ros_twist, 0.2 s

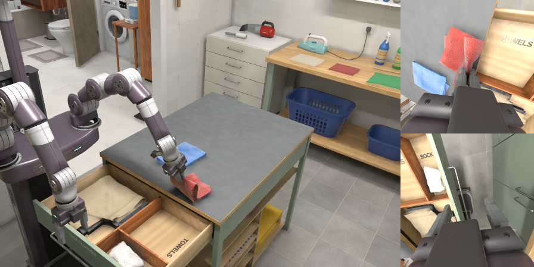R 453 -178 980, 0 0 -100, 0 -100 0, 78. L 519 301 954, 2 36 -93, 1 -93 -36, 10. Base. Camera 1283 -611 1911, -50 69 -52, 79 61 4

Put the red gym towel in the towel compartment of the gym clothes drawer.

right_twist: {linear: {x: 0.000, y: 0.000, z: 0.000}, angular: {x: 0.00, y: 0.00, z: 0.00}}
right_gripper: {position: 0.078}
left_twist: {linear: {x: 0.000, y: -0.083, z: -0.097}, angular: {x: 0.12, y: 0.04, z: 0.02}}
left_gripper: {position: 0.006}
cmd_vel: {linear: {x: 0.000, y: 0.000}, angular: {z: 0.00}}
